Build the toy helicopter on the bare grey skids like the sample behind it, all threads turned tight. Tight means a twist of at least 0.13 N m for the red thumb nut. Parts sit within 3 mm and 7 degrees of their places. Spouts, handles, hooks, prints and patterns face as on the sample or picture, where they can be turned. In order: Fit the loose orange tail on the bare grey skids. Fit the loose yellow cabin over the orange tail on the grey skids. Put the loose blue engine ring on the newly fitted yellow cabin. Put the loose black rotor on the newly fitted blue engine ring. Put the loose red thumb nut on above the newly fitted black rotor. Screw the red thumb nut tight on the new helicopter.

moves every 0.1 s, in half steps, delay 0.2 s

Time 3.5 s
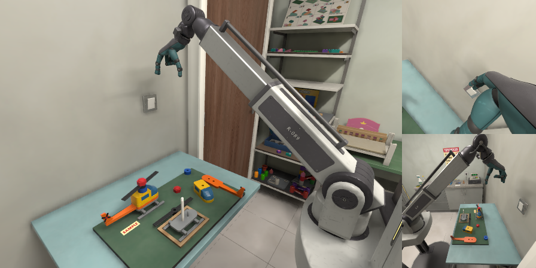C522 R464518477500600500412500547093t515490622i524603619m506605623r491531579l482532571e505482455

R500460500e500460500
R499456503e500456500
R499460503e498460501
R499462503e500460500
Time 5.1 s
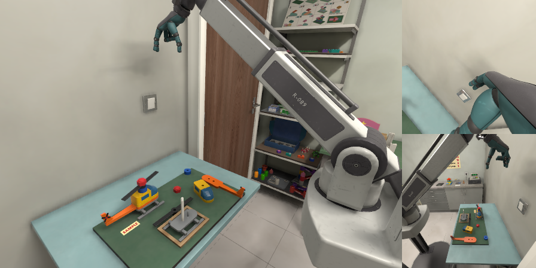C522 R464497477500600500412500547093t515490622i524603619m506605623r491531579l482532571e505462455

B472505500
B458508500
B448510500
B444510500
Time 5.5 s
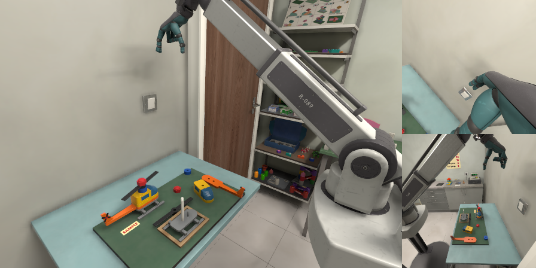C522 R472497471501600500412501547093t515490622i524603619m506605623r491531579l482532571e514462448

B445510500
B451509500
B461508500
B475505500
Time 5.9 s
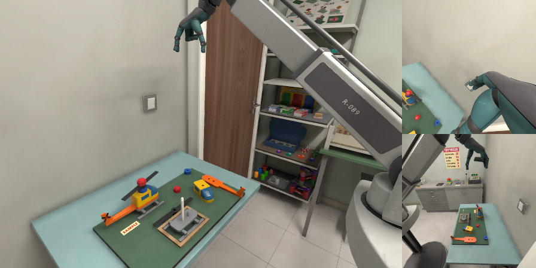C522 R491497455500600500412500547093t515490622i524603619m506605623r491531579l482532571e532462434

B489502500
hold
hold
hold
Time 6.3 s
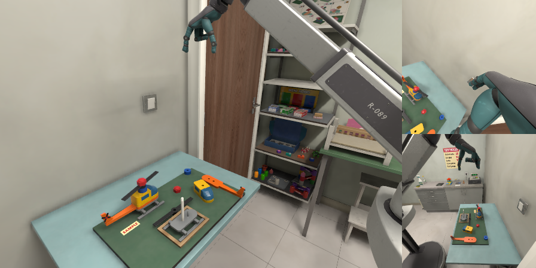C522 R495497452500600500412500547093t515490622i524603619m506605623r491531579l482532571e536462430

hold
hold
hold
R499502503
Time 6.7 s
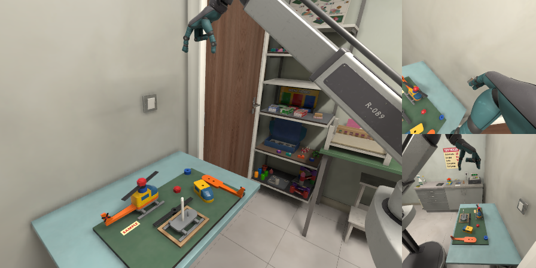C522 R496497452500600500412500547093t515490622i524603619m506605623r491531579l482532571e537462429

R503506501500498500500t500504500i500497501m500496500
R506514500500496500500t500507500i500494502m500493500
R517536494500490500500t500510500i500491503m500490500
R528558490500484500500t500511500i500492502m500489500
R536576488500480500500t500511500i500491502m500489500
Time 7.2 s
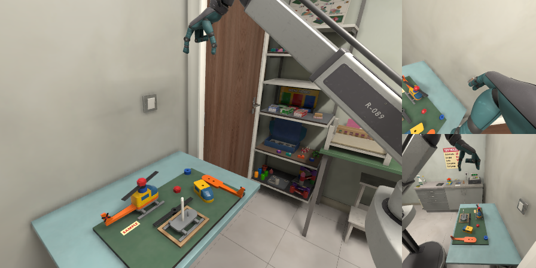C522 R497499451500600500411500545090t515495622i524599620m506600623r491531579l482532571e539465429

R540586486500476500500t500505500i500496501m500495500
R542592486499474498500t500503500i500497501m500495500
R542594486499474498500t500501500i500496500
R539592491500474500500t500502500
